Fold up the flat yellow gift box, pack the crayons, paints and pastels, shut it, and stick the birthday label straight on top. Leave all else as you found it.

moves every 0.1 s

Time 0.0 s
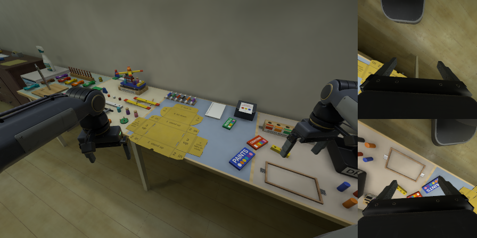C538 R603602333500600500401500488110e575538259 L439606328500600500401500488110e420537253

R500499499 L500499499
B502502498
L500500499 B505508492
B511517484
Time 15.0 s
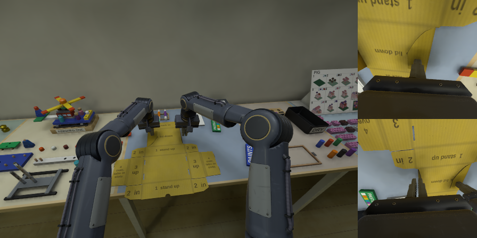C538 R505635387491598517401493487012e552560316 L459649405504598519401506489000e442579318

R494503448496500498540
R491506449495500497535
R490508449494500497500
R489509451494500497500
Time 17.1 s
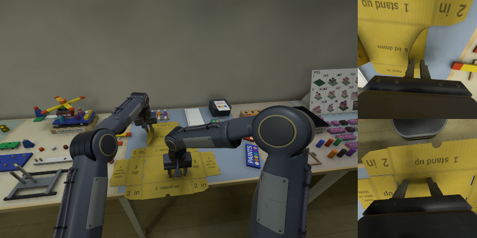C538 R497650341500600501401500487054e550548303 L455641403505598517401507489021e441576316

L485470489490500502533
L491483491492500502500
L496498495
L500517498
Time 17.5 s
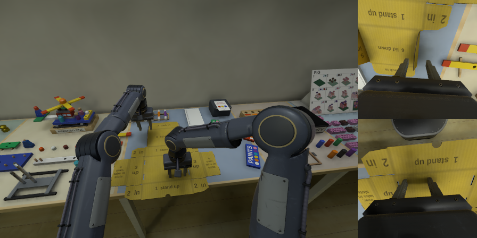C538 R497650340500600501401500487054e550548303 L452636400503600508401504488046e442579318

L500528499
L501531499
L501526500
L501516500
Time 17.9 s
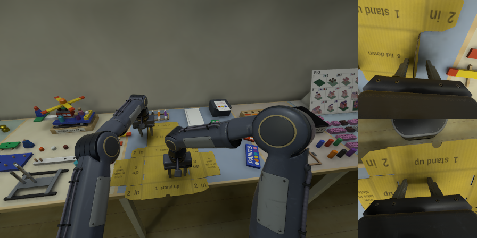C538 R497650340500600501401500487054e550548303 L452648401503600508401504488046e441581318

hold
hold
L500499499500500500460
L500499499499500500460
L500499499500500500460
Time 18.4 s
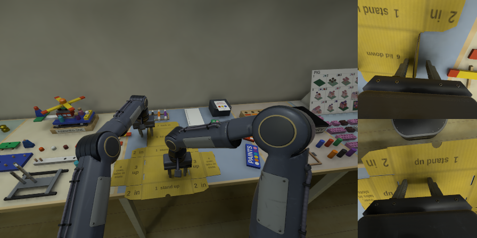C538 R497650340500600501401500487054e550548303 L452648401503600507401504488039e441581319

L500500499500500500500
L500499499500500500468
L500500499
hold
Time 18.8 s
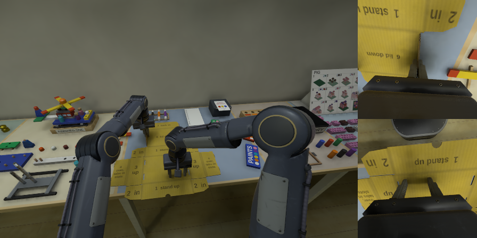C538 R497650340500600501401500487054e550548303 L452648400503600507401504488003e441581319

hold
L500498499501500500500
L500490499508500501500e491479488
L501481497515500502500
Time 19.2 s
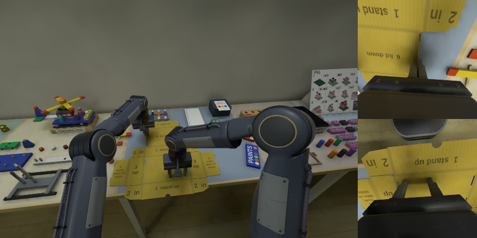C538 R497650340500600501401500488054e550548303 L452646400502599515401504488002e439577317

L501474495519500502500
L501473492519500502500
L501474490517500502500
L502472487517500502500
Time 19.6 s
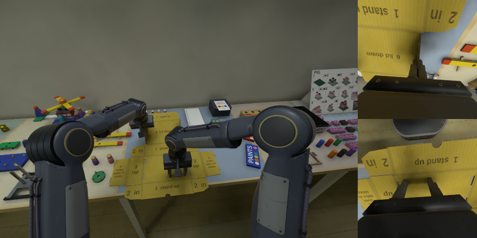C538 R496650340500600501401500487054e550548303 L453635397498591542401503489002e436558302

L502471482517500502500
L503470478517501502500
L504473473516501502500
L506475468516501502500
